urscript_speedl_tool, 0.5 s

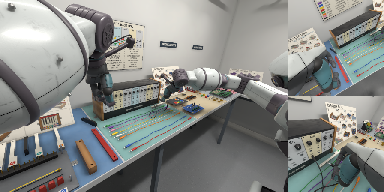R 165 369 861, -34 94 5, 33 7 94, 0, tips 28 44 134, 28 67 136, 9 56 79. L -116 209 415, 26 96 -6, 58 -21 -79, 8, tips 24 -38 133, 26 -79 135, 8 -54 93. Base. Camera 450, 3 36 93, 100 -7 0

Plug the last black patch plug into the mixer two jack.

speedl(in_tool([-0.007, -0.041, 0.079, 0.12, -0.02, -0.43]), a=5) # right
rq_move(255) # right
set_thumb([-0.003, 0.000, -0.001]) # right
set_index([-0.001, 0.000, -0.003]) # right
set_middle([0.000, 0.000, 0.000]) # right
speedl(in_tool([0.000, 0.000, 0.000, 0.00, 0.00, 0.00]), a=5) # left
rq_move(238) # left
set_thumb([0.000, 0.000, 0.000]) # left
set_index([0.000, 0.000, 0.000]) # left
set_middle([0.000, 0.000, 0.000]) # left
set_base([0.000, 0.000, 0.000])
